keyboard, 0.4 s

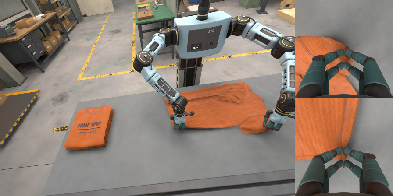R 99 791 492, 0 100 0, 12 0 -99, 0, tips 19 -9 129, 19 6 127, -19 7 128, -19 -8 128. L 601 768 435, 0 100 0, -42 0 -91, 0, tips 19 9 128, 19 -6 127, -19 -5 127, -19 5 127. Base. Camera 1635, -10 71 70, 99 13 0

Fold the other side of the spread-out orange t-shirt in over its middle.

R> a2 r13 w14 L> a4 r44 w25 q7
